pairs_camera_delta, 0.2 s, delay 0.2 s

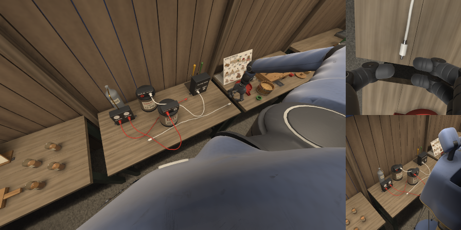R 592 -163 1126, 3 51 86, -54 -72 44, 28, tips 0 -26 159, 15 24 160, -15 24 160. Base. Head -26 58. Camera 970, -1 -52 -85

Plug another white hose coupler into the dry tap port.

position x=-3 y=+7 z=+7 rotation rx=+0.1 ry=+0.5 rz=+0.2 grip=+1 thumb thumb_x=+0 thumb_y=+0 thumb_z=+0 index index_x=+0 index_y=+1 index_z=+0 middle middle_x=+0 middle_y=+0 middle_z=+0 | base forward=+0 left=+0 turn_left=+0.0 | head pan=+0.1 tilt=+0.0
